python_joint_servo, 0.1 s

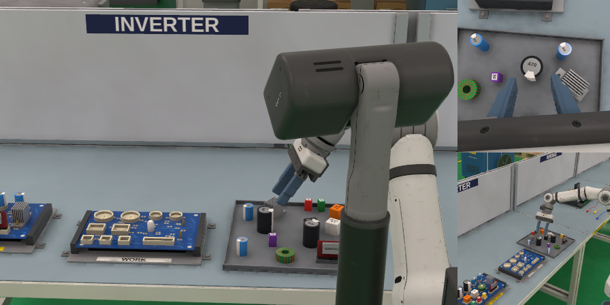R joints -5 30 81 35 72 -101, 643 172 888, -4 54 -84, 100 7 0, 43. Torso joints 277. Camera -789 309 1578, 92 -2 -38, -2 -100 0
arm.servo_j([-0.086, 0.531, 1.407, 0.610, 1.258, -1.769])
arm.gripper.move(0.043)
torso.move(0.277)

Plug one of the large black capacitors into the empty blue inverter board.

arm.servo_j([-0.092, 0.534, 1.420, 0.614, 1.241, -1.773])
